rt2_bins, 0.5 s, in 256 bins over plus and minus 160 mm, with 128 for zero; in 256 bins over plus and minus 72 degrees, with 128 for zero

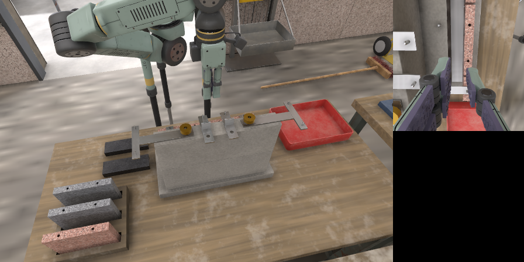R 522 172 301, 1 1 -100, -96 -27 -1, 19. Base. Camera 1032 191 711, -66 -8 -75, -8 100 -4

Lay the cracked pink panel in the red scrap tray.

0 117 121 53 127 128 128 162 128 128 128
